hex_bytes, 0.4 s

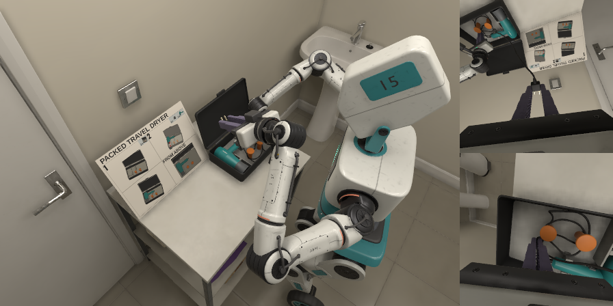R 149 1067 963, 7 97 24, -59 23 -77, 3. L 6 638 635, -55 51 66, -77 0 -64, 23. Base. Camera 1106, 2 78 63, 100 -2 0

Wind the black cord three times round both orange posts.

8385F78AE5B160A748FEF82B72C85F80B7FD80AFF9800800800
